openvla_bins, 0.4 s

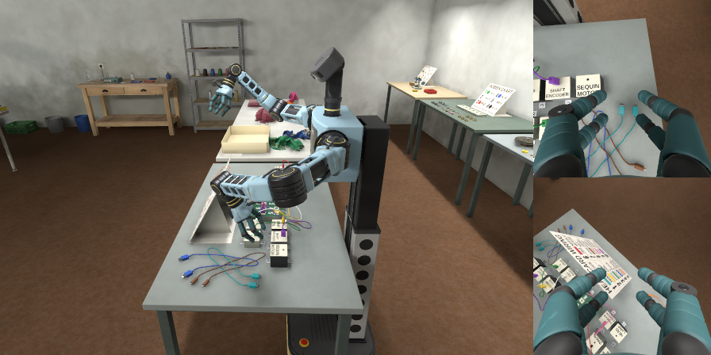R -249 -333 1624, -40 92 1, -68 -30 67, 40, tips 19 -28 131, 19 28 131, -19 28 131, -19 -28 131. L -33 198 1164, 52 80 30, -15 43 -89, 40, tips 19 28 131, 19 -28 131, -19 -28 131, -19 28 131. Base. Camera 888, -2 -90 -43

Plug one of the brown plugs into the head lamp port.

128 128 128 128 128 128 92 128 128 128 128 128 128 128 128 128 128 128 128 129 178 151 128 128 128 16 128 120 126 128 137 125 128 137 126 128 118 126 128 128 128
